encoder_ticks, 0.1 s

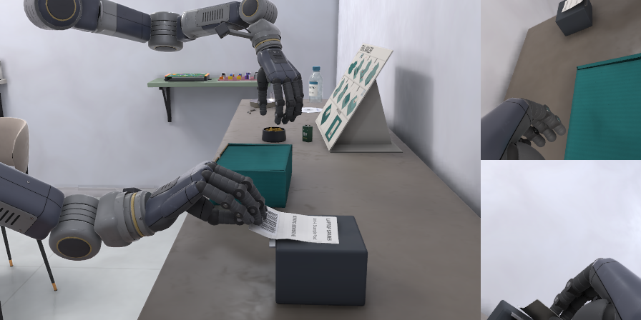R joints 66 62 -126 82 -84 -55 150, 595 -275 98, 91 9 -41, 41 5 91, 0, tips 16 40 123, 20 52 124, 4 50 125, -12 48 121, -27 49 110. L joints 48 78 -78 74 93 -70 -31, 559 203 145, -7 6 -100, -59 80 9, 60, tips 15 -10 124, 21 -84 125, 4 -85 126, -13 -85 122, -28 -87 110. Torso joints 625. Base. Camera 691 -909 342, -17 95 -26, 98 18 -1
2802,2753,611,2986,1092,1420,3759,0,16,40,123,20,52,124,4,50,125,-12,48,121,-27,49,110,2591,2934,1158,2888,3102,1246,1695,60,15,-10,124,21,-84,125,4,-85,126,-13,-85,122,-28,-87,110,625,0,0,2048

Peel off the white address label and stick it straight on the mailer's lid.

2819,2773,620,3028,1111,1436,3737,0,16,50,120,20,47,123,4,47,123,-12,46,120,-27,50,109,2591,2934,1158,2888,3102,1246,1695,59,15,-10,124,21,-84,125,4,-85,125,-13,-85,122,-27,-87,109,625,0,0,2048
